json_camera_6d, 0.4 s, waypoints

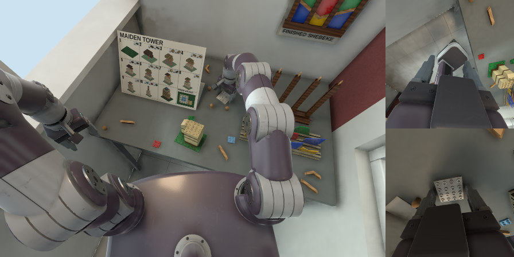R 169 -174 960, 0 47 88, 74 59 -31, 75. L -364 37 610, 0 47 88, 79 -55 29, 71. Base. Camera 784, 0 -47 -88
{"right": {"position": [0.169, -0.174, 0.960], "rotation": [0.672, -0.655, 0.347, 0.741, 0.595, -0.312], "gripper": 0.075}, "left": {"position": [-0.364, 0.037, 0.610], "rotation": [-0.618, -0.693, 0.372, 0.786, -0.546, 0.289], "gripper": 0.071}, "base": [0.000, 0.000, 0.000]}

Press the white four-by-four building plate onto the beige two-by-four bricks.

{"right": {"position": [0.169, -0.172, 0.963], "rotation": [0.672, -0.656, 0.345, 0.741, 0.595, -0.311], "gripper": 0.075}, "left": {"position": [-0.364, 0.037, 0.610], "rotation": [-0.618, -0.693, 0.372, 0.786, -0.546, 0.289], "gripper": 0.071}, "base": [0.000, 0.000, 0.000]}
